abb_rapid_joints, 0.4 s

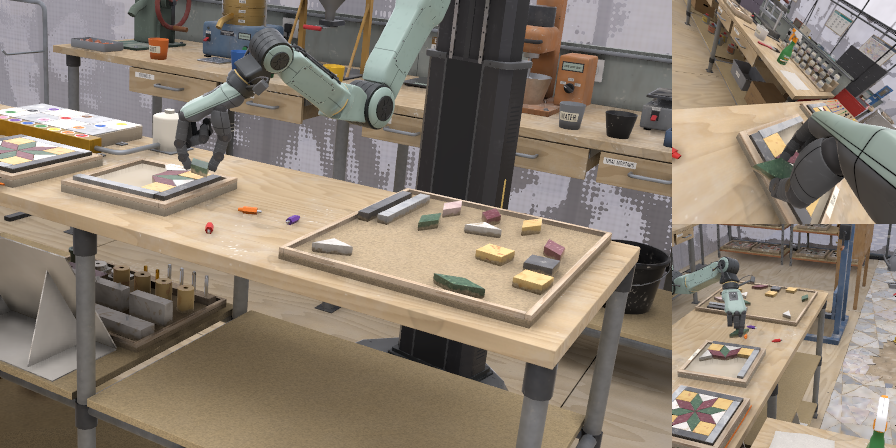R joints -2 29 90 -27 -91 40, 731 -62 88, 2 -2 -100, 70 -71 2, 16, tips 20 32 148, 21 80 150, 8 54 76, -14 51 67. Torso joints 664. Base. Camera 1836 1289 535, -71 -63 -31, -68 73 8
MoveAbsJ [-1.6,29.0,90.2,-27.0,-90.7,39.7], vmax, fine, tool0;
g_MoveTo 16.2;
Set_thumb [19.6,31.7,148.4];
Set_index [20.9,80.2,150.1];
Set_middle [7.9,53.9,76.0];
Set_ring [-13.5,51.4,67.5];
Set_torso [664.2];
Set_base [0.0,0.0,0.0];

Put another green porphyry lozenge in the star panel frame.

MoveAbsJ [3.1,39.3,69.0,-33.5,-87.8,56.4], vmax, fine, tool0;
g_MoveTo 1.0;
Set_thumb [22.6,52.7,143.4];
Set_index [23.6,58.7,143.3];
Set_middle [7.9,53.1,76.6];
Set_ring [-13.5,50.6,68.0];
